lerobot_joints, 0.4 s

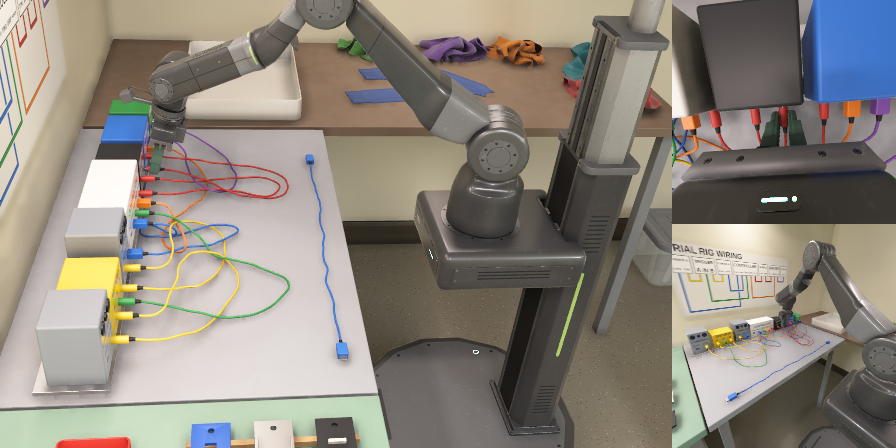R joints 12 60 56 4 49 -14, 739 -196 848, 26 0 -97, 0 -100 0, 11. Torso joints 431. Base. Camera 564 1259 1689, -13 -82 -56, -99 11 6
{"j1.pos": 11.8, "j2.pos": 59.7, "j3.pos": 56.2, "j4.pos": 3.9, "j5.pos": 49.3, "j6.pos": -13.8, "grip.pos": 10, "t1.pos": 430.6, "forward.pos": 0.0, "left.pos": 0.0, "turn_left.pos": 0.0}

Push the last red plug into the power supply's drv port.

{"j1.pos": 11.5, "j2.pos": 61.1, "j3.pos": 53.4, "j4.pos": 3.8, "j5.pos": 50.4, "j6.pos": -13.4, "grip.pos": 0, "t1.pos": 430.5, "forward.pos": 0.0, "left.pos": 0.0, "turn_left.pos": 0.0}
